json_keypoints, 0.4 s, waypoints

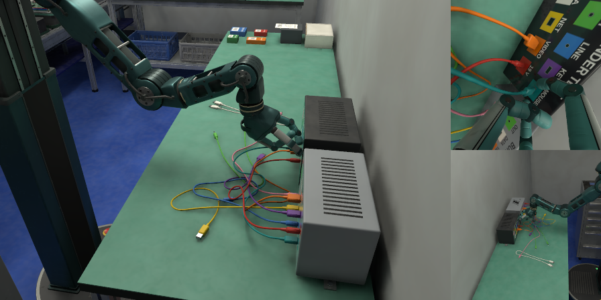R 686 -70 948, 74 4 -67, 67 4 74, 41, tips 0 29 106, 26 15 151, -23 13 149. Base. Camera 660 -893 1488, -15 82 -56, 98 18 -1
{"arm": {"points": [596.9, -75.7, 1028.4, 665.3, -71.7, 925.3, 706.0, -69.0, 970.5], "thumb": [0.0, 29.5, 106.2], "index": [26.1, 15.1, 151.4], "middle": [-23.0, 13.3, 149.3]}, "base": [0.0, 0.0, 0.000]}

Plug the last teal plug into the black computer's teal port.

{"arm": {"points": [597.1, -75.4, 1028.1, 668.0, -71.2, 927.8, 703.7, -68.9, 967.3], "thumb": [0.0, 29.3, 106.3], "index": [18.2, 10.5, 152.7], "middle": [-22.2, 13.1, 153.1]}, "base": [0.1, 0.0, 0.000]}
